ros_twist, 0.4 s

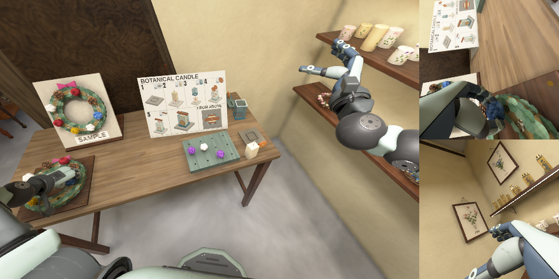R 552 -210 498, 80 60 1, 55 -74 38, 81, tips 13 -10 103, 18 89 104, 3 90 105, -11 90 102. L 350 588 68, 18 46 -87, -92 39 2, 27, tips 11 -17 104, 21 -56 105, 6 -56 105, -8 -36 47. Base. Camera 126 4 674, 63 8 -77, 11 -99 0

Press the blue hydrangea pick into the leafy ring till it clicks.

right_twist: {linear: {x: 0.002, y: 0.007, z: 0.000}, angular: {x: 0.00, y: 0.00, z: 0.00}}
right_gripper: {position: 0.081}
right_thumb: {thumb_x: 0.000, thumb_y: 0.000, thumb_z: 0.000}
right_index: {index_x: 0.000, index_y: 0.000, index_z: 0.000}
right_middle: {middle_x: 0.000, middle_y: 0.000, middle_z: 0.000}
right_ring: {ring_x: 0.000, ring_y: 0.000, ring_z: 0.000}
left_twist: {linear: {x: 0.007, y: -0.006, z: 0.036}, angular: {x: 0.00, y: 0.00, z: 0.00}}
left_gripper: {position: 0.012}
left_thumb: {thumb_x: -0.005, thumb_y: 0.036, thumb_z: 0.023}
left_index: {index_x: 0.001, index_y: -0.020, index_z: 0.007}
left_middle: {middle_x: 0.001, middle_y: -0.018, middle_z: 0.010}
left_ring: {ring_x: 0.000, ring_y: 0.000, ring_z: 0.000}
cmd_vel: {linear: {x: 0.000, y: 0.000}, angular: {z: 0.000}}
